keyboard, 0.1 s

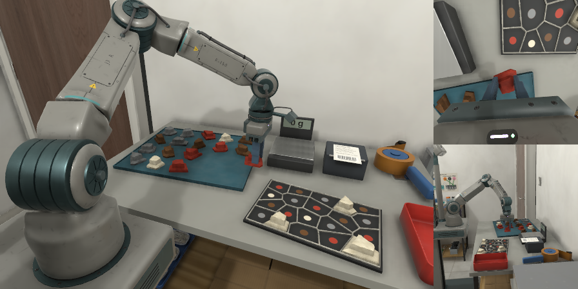R 121 373 694, -1 100 0, -43 0 -90, 33. Base. Camera 455, 0 43 90, 100 1 0

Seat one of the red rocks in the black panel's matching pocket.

> d18 f2 s16 e5 x10
